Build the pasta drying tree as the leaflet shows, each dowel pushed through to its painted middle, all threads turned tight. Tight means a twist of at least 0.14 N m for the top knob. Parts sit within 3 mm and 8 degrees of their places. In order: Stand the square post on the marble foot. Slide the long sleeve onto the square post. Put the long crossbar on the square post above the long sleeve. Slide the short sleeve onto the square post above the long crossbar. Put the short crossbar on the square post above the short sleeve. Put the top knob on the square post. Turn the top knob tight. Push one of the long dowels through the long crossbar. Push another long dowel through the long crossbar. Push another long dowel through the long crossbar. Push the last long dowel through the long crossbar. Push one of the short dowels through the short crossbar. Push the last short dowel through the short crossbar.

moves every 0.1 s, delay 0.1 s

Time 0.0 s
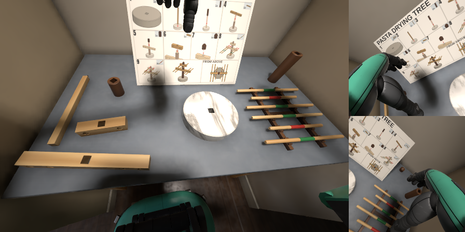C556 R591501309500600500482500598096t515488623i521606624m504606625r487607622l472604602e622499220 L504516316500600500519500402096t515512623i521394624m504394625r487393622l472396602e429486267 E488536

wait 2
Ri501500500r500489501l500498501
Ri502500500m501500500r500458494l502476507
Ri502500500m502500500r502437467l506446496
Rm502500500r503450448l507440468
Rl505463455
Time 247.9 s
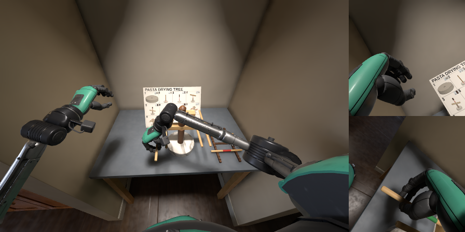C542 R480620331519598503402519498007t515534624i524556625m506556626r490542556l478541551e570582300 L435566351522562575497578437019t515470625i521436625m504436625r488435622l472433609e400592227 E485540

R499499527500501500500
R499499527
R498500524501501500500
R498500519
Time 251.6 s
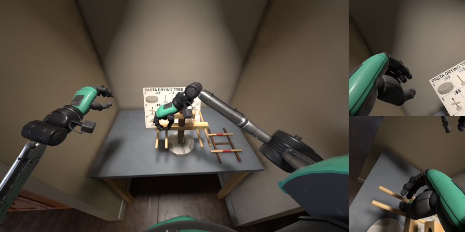C541 R495595342492600500401492512007t515538623i523560624m506560624r490541564l479540558e589576295 L435566351522562575497578437019t515470625i521436625m504436625r488435622l472433609e400592227 E485540

R550481504493514513500
R552489506493515511500
R553500507492516508500
R553509509492516506500
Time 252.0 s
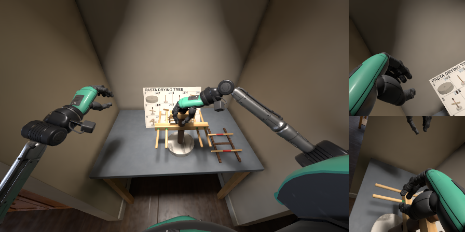C542 R514588343474596495408477532012t515533624i523561626m506561625r490540566l479539560e607570281 L435566351522562575497578437019t515470625i521436625m504436625r488435622l472433609e400592227 E485540

R552518509493516504500
R551525509493516502500
R549530509493516500500
R547533508494516498500
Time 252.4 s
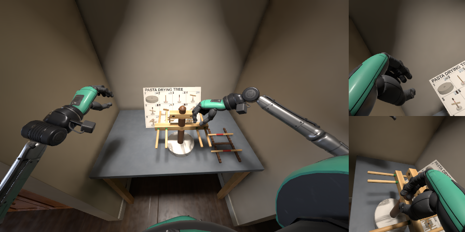C541 R534595346467594492419476554013t515533624i523561626m506561625r490540566l479539560e617564268 L435566351522562575497578437019t515470625i521436625m504436625r488435622l472433609e400592227 E485540

R545536507495516496500
R543538506495516495500
R542539506495516495500
R541539505496517494500
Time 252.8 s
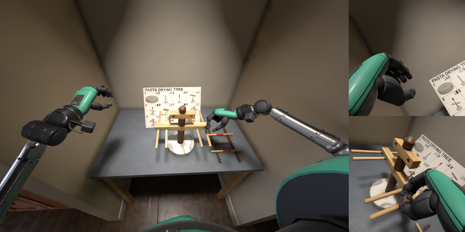C541 R552610349469595492433484572013t515533624i523561626m506561625r490540566l479539560e619564260 L435566351522562575497578437019t515470625i521436625m504436625r488435622l472433609e400592227 E485540

R539540504497517493500
R536539502497518492500
R533538502497518492500
R530537501498518491500
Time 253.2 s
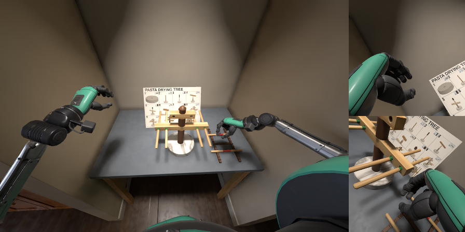C542 R568626351476597494451493587013t515533624i523561626m506561625r490540566l479539560e619565255 L435566351522562575497578437019t515470625i521436625m504436625r488435622l472433609e400592227 E485540

R526535501499517490500
R522532500499517490500
R517529500500517490500
R513526499500517490500
